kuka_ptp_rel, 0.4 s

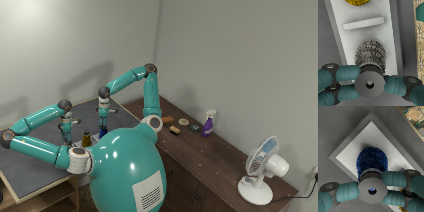R joints 150 63 -101 130 -55 72 127, 319 -89 144, 0 -1 -100, -75 66 -1, 22, tips 0 -20 129, 12 19 130, -12 18 130. L joints 106 70 -50 134 -64 101 -101, 318 154 142, 0 0 -100, -97 24 0, 21, tips 0 20 129, 12 -18 130, -12 -17 130. Torso joints 430. Base. Camera -915 769 1323, 57 -61 -56, -67 -73 11

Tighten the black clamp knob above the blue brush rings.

R: PTP_REL {A1 0.09, A2 0.06, A3 0.12, A4 -0.21, A5 0.21, A6 0.25, A7 -0.18}
R: GRIP(25.0)
R: SET_thumb({thumb_x 0.0, thumb_y -18.0, thumb_z 9.0})
R: SET_index({index_x 0.0, index_y 13.9, index_z 6.0})
R: SET_middle({middle_x 0.0, middle_y 14.5, middle_z 6.3})
L: PTP_REL {A1 0.10, A2 0.02, A3 0.08, A4 -0.20, A5 0.13, A6 0.14, A7 -0.13}
L: GRIP(24.8)
L: SET_thumb({thumb_x 0.0, thumb_y 17.4, thumb_z 8.5})
L: SET_index({index_x 0.0, index_y -14.3, index_z 6.3})
L: SET_middle({middle_x 0.0, middle_y -14.3, middle_z 6.7})
